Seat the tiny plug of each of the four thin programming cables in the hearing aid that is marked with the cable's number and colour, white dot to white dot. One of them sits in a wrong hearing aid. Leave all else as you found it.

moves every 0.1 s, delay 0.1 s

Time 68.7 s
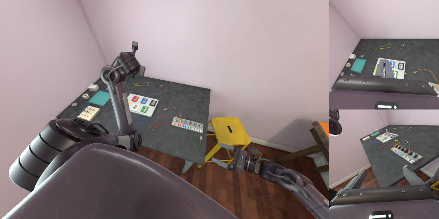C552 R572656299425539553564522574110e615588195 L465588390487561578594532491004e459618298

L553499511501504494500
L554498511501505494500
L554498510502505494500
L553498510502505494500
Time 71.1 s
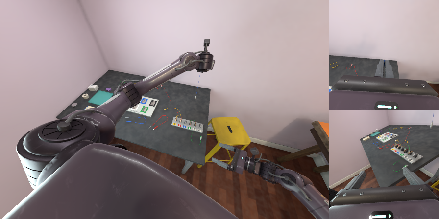C552 R572656298425539553564522574110e614588195 L556588408525549584596501471004e461582332

L498499499
hold
L499509497501500499500
L502525492505500498500
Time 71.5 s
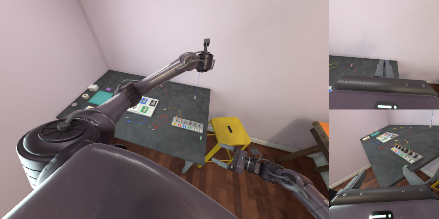C552 R572656298425539553564522574110e615588195 L556588408525549584596501471004e461582333

L501538487508501497500
L496544484508501497500
L492545481508500497500e487496501
L490545477508500498500
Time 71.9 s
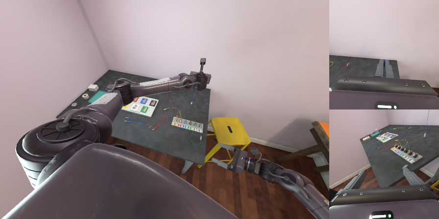C552 R572656298425539553564522574110e615588195 L556606402527539588596500471004e453580334

L489543473506500498500
L487540470505500498500
L486539466505500499500
L486539465505500499500
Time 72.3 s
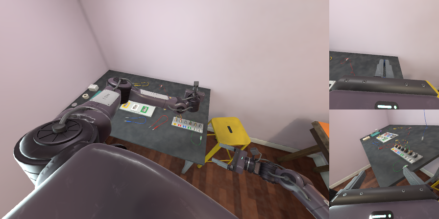C552 R572657298425539553564522574110e615588195 L551625390528530591596500470004e452577335

L486539465505500499500
L485539465505499499500
L486538467505499498500
L487538469504500498500
